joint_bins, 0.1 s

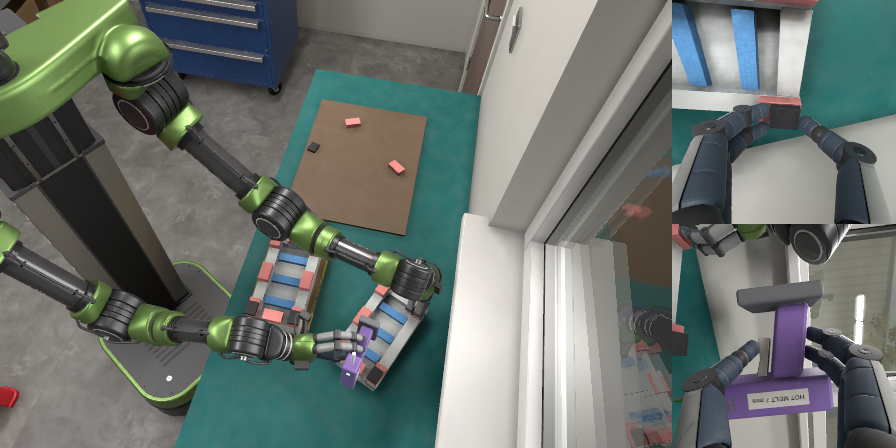R joints -29 29 84 12 -64 -15, 724 193 234, 73 68 0, 0 0 100, 47, tips 0 -36 146, 12 31 147, -12 27 147. L joints 13 49 47 -39 -85 -95, 740 445 80, 12 1 -99, -11 99 0, 31, tips 0 25 145, 12 -24 147, -12 -23 146. Torso joints 577. Base. Camera 935 -107 1302, -36 40 -84, 73 68 1

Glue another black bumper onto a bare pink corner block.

128 128 128 128 128 128 65 128 128 128 128 128 128 128 128 128 128 128 128 128 128 128 58 128 127 128 128 128 128 128 128 128 128 128 128 128
